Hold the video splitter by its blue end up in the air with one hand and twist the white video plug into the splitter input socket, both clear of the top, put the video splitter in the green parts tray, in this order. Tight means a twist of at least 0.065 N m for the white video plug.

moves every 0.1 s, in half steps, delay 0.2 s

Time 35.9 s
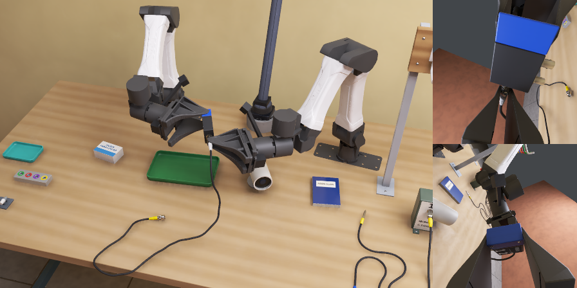C539 R490699523587501450492402484049 L487704501405491471484597521014

hold
hold
hold
hold
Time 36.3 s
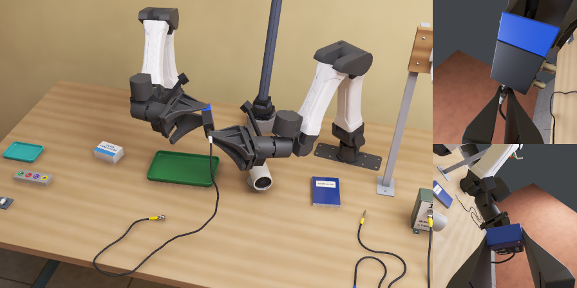C539 R490694524587494451487401489049 L488699501407480470474595516014

hold
hold
R496498482499510498500 L503484503499502509529
R503502490502504499500 L499490498499500504500
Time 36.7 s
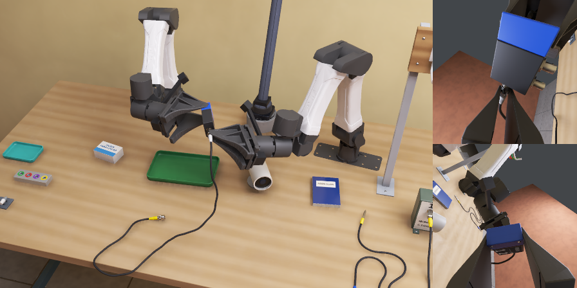C539 R490694524587493451486401489049 L488698501407479470474595516014

R507504495503500501500 L497494497
L496500495
hold
hold
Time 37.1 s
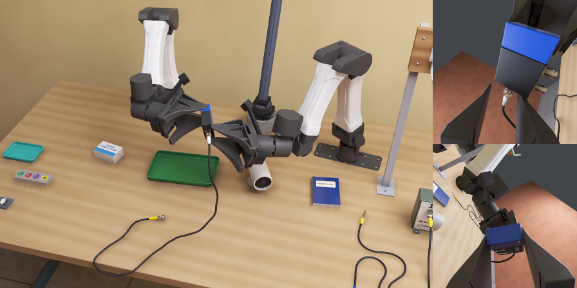C539 R491694523586494449486402488049 L488697501407477470472595516043

hold
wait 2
L509502501
L519504506
L534506511
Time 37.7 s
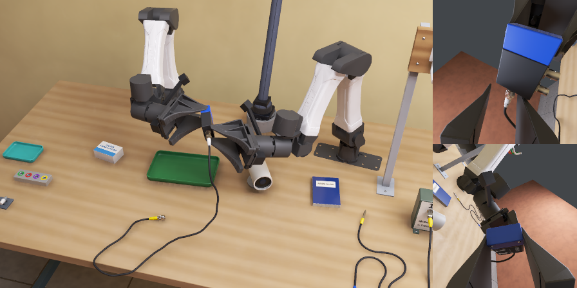C539 R491695523586494449486402487049 L488698500407478470472595516043

R503498501496500501500 L545504518498500501500
R501506496490502508500 L547500519
R499516485485506516500 L545500518
R497532475477510525500 L542502510498500501500
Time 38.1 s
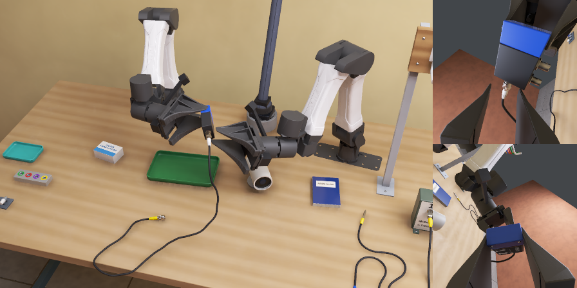C539 R491695523586494449486402488049 L493700501407480468474595517043

R496546465473514536500 L539506501501498496500
R492560460469518543500 L529510485505494490500
R488568460468518548500 L515518471509490484500
R485574465468516552500 L503530461513488478500
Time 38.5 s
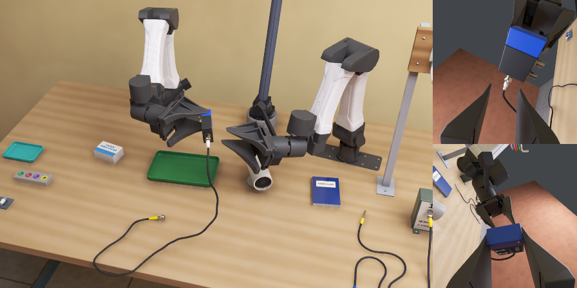C539 R490699519584500445500400501049 L500700501408480466474595515043

R484576468469512554500 L496538453516488473500
R482578473472510557500 L494540449517486470500
R477580478473506559500 L496542448516486469500
R476582485474502558500 L499546451518486468500
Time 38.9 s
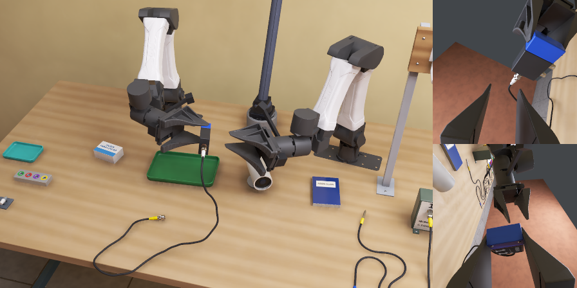C539 R489707515580509440520403512049 L500702496408488462480596518043

R473582491475500560500 L502550452517486466500
R473580495477496559500 L505548456517486466500
R472578499478492561500 L508548459517486466500
R470574505480488561500 L513546461519486465500
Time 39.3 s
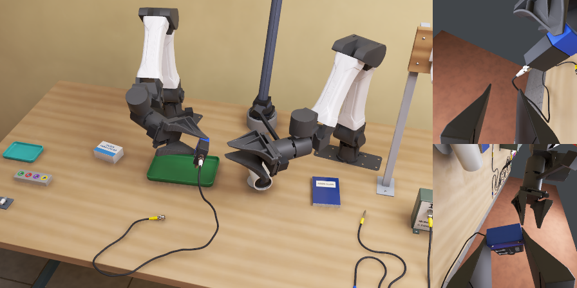C539 R486716513575522438544413523049 L500705489410501456490597523043

R469572509481484560500 L517546464519486465500
R468572516481480560500 L521546469519486465500
R465570521483478559500 L523546475519488465500
R465566528485474559500 L526546478519488465500
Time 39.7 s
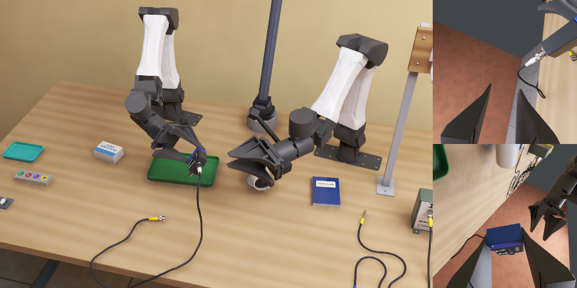C539 R482726514570537439565432534049 L501708483415517450502596529043

R464560530486472556500 L529544481519490465500
R465554534486468556500 L531544485519490465500
R467550538488466553500 L535542490521490465500
R468546541489462553500 L538540495521490465500
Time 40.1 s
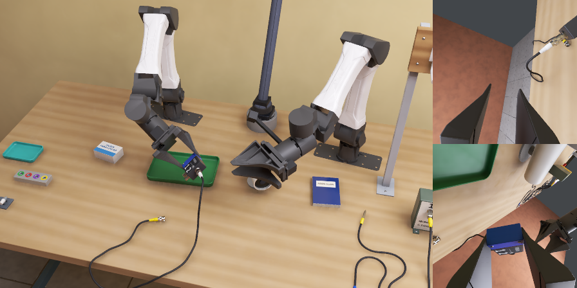C539 R477733517566550444575452546049 L505711480420530448512593536043

R467542544489460551500 L542536498521490465500
R466536546490456548500 L546536503521492465500
R465532549491454546500 L550536508522492467500
R465526549492452543500 L553536512522494467500
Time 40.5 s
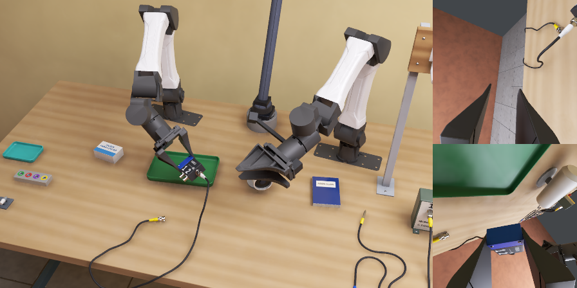C539 R473739522562562452574471560049 L509712478428544447522588543043

R467520550492450541500 L555534516522494467500
R468516552494448541500 L556532520521494465500
R470514553495446538500 L556530524521496465500
R470510551495444534500 L559530527521496465500
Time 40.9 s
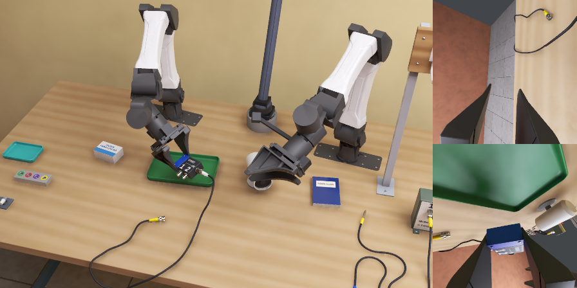C539 R469742528559572463564487576049 L515714479435556448530581550043

R472510553496442531500 L560528531524496466500
R471510555498442529500 L564524536524496466500
R470514558499440526500 L566522540524498466500
R463528556499446522500 L570518545524498466500
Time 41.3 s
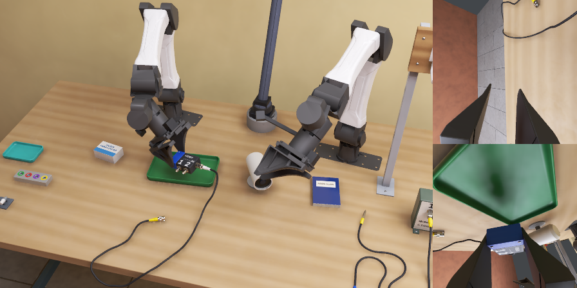C539 R465743534555579475545497589049 L522715481445568451539573557043

R456542550500452517500 L569516549524498468500
R457550539500464513500 L563514550523500470500
R463548528 L554514544520500474500
R476532515 L541514536
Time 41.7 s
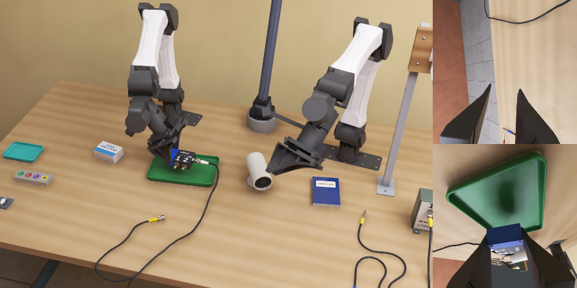C539 R459748541553584486528498596049 L530715486454577457546563563043

hold
hold
hold
hold
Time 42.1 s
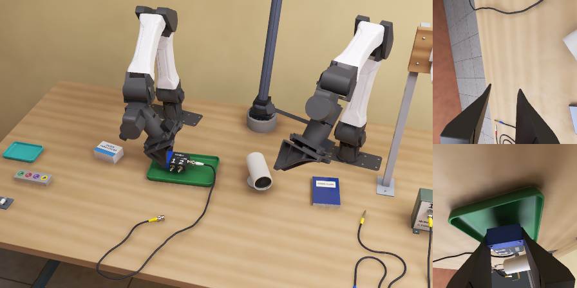C539 R457751542552585489524499597049 L534716489458582461550557566043

R499502496
R501504496496498499500
hold
R502506493493498498500
R504506492
